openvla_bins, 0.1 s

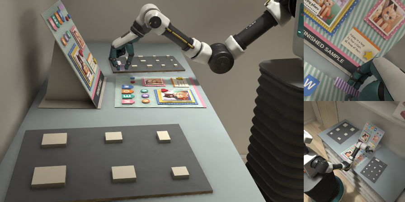R -115 -134 1442, -4 92 39, -100 -1 -8, 14, tips 16 31 124, 24 60 125, 7 60 125, -10 43 56, -22 42 51. Base. Camera 506, 4 -92 -39

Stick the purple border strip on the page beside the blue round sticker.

128 132 130 128 128 128 0 128 128 128 128 128 128 128 128 128 128 128 128 128 128 128 128 128 128
